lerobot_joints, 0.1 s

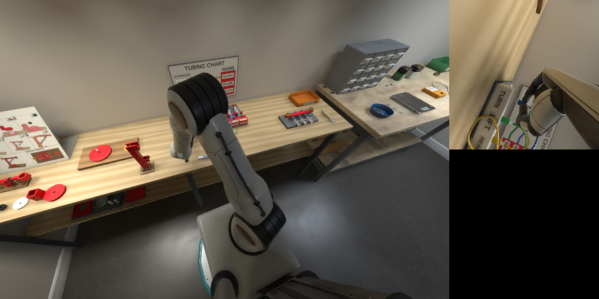R joints -22 32 123 56 -66 -77, 718 72 942, 64 -71 -29, 74 67 0, 0, tips 25 51 154, 26 79 157, 10 64 89, -15 61 79, -31 60 72. Torso joints 532. Base. Camera 10 130 1589, 55 -22 -81, -37 -93 0
{"j1.pos": -21.9, "j2.pos": 32.3, "j3.pos": 123.1, "j4.pos": 55.8, "j5.pos": -66.1, "j6.pos": -76.6, "grip.pos": 0, "thumb_x.pos": 25.1, "thumb_y.pos": 50.9, "thumb_z.pos": 154.1, "index_x.pos": 25.9, "index_y.pos": 79.3, "index_z.pos": 156.7, "middle_x.pos": 9.6, "middle_y.pos": 63.7, "middle_z.pos": 89.1, "ring_x.pos": -14.6, "ring_y.pos": 61.5, "ring_z.pos": 79.0, "little_x.pos": -31.4, "little_y.pos": 59.6, "little_z.pos": 71.9, "t1.pos": 531.5, "forward.pos": 0.0, "left.pos": 0.0, "turn_left.pos": 0.0}

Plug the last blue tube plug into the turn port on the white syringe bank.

{"j1.pos": -21.9, "j2.pos": 32.3, "j3.pos": 123.2, "j4.pos": 55.8, "j5.pos": -65.9, "j6.pos": -76.6, "grip.pos": 0, "thumb_x.pos": 26.3, "thumb_y.pos": 56.9, "thumb_z.pos": 151.7, "index_x.pos": 26.9, "index_y.pos": 73.1, "index_z.pos": 153.4, "middle_x.pos": 9.6, "middle_y.pos": 63.2, "middle_z.pos": 89.6, "ring_x.pos": -14.2, "ring_y.pos": 61.3, "ring_z.pos": 79.2, "little_x.pos": -30.5, "little_y.pos": 59.0, "little_z.pos": 72.0, "t1.pos": 531.5, "forward.pos": 0.0, "left.pos": -0.1, "turn_left.pos": 0.0}
